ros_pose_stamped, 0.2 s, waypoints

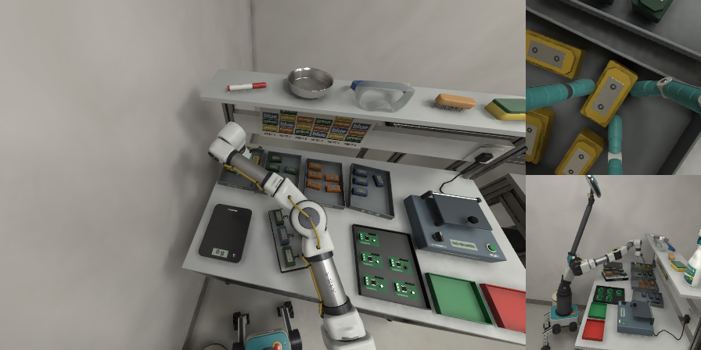R 831 -28 24, 14 -15 -98, -87 45 -19, 39, tips 0 -28 199, 20 14 198, -20 14 198. Base. Camera 316 -15 736, 56 -9 -82, -16 -99 0
pose: {position: {x: 0.8313, y: -0.0281, z: 0.0239}, orientation: {x: -0.515, y: 0.851, z: -0.101, w: 0.020}}
gripper: {position: 0.0387}
thumb: {thumb_x: 0.0000, thumb_y: -0.0280, thumb_z: 0.1989}
index: {index_x: 0.0205, index_y: 0.0138, index_z: 0.1982}
middle: {middle_x: -0.0202, middle_y: 0.0138, middle_z: 0.1985}
base: {forward: 0.0000, left: 0.0000, turn_left: 0.000}

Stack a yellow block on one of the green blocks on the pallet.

pose: {position: {x: 0.8218, y: -0.0301, z: 0.0558}, orientation: {x: -0.478, y: 0.873, z: -0.101, w: 0.015}}
gripper: {position: 0.0237}
thumb: {thumb_x: 0.0000, thumb_y: -0.0224, thumb_z: 0.1979}
index: {index_x: 0.0171, index_y: 0.0100, index_z: 0.1971}
middle: {middle_x: -0.0177, middle_y: 0.0099, middle_z: 0.1973}
base: {forward: 0.0000, left: 0.0001, turn_left: 0.000}
